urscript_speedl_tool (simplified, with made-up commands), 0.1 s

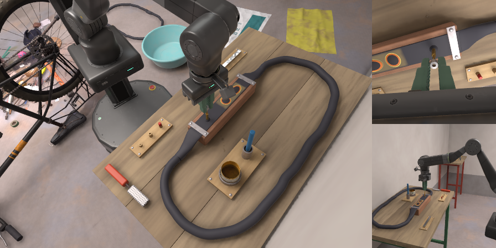R 0 537 391, 0 100 0, -80 0 -60, 12. Camera 1462, -9 84 53, 99 11 0

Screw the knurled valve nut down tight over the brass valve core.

speedl(in_tool([-0.002, 0.001, 0.048, -0.02, 0.05, -0.05]), a=5)
rq_move(255)
